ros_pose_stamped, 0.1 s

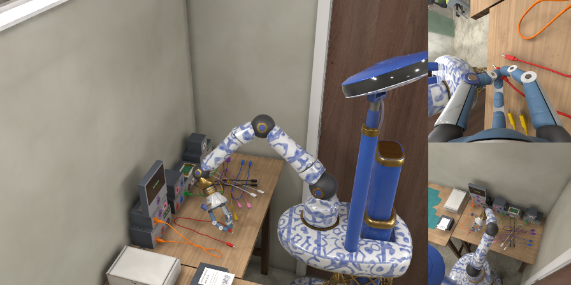R 428 128 908, -53 48 -70, 53 -46 -71, 1, tips 0 -4 144, 10 3 147, -10 3 146. Base. Camera 140 1453 2189, 20 -82 -54, -98 -21 -4
pose: {position: {x: 0.4276, y: 0.1276, z: 0.9078}, orientation: {x: -0.840, y: -0.380, z: 0.156, w: 0.355}}
gripper: {position: 0.0010}
thumb: {thumb_x: 0.0000, thumb_y: -0.0037, thumb_z: 0.1440}
index: {index_x: 0.0104, index_y: 0.0033, index_z: 0.1465}
middle: {middle_x: -0.0104, middle_y: 0.0033, middle_z: 0.1464}
base: {forward: 0.0000, left: 0.0000, turn_left: 0.000}

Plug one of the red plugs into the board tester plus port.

pose: {position: {x: 0.4385, y: 0.1260, z: 0.9151}, orientation: {x: -0.890, y: -0.272, z: 0.096, w: 0.352}}
gripper: {position: 0.0055}
thumb: {thumb_x: 0.0000, thumb_y: 0.0033, thumb_z: 0.1400}
index: {index_x: -0.0145, index_y: -0.0028, index_z: 0.1315}
middle: {middle_x: 0.0146, middle_y: -0.0037, middle_z: 0.1314}
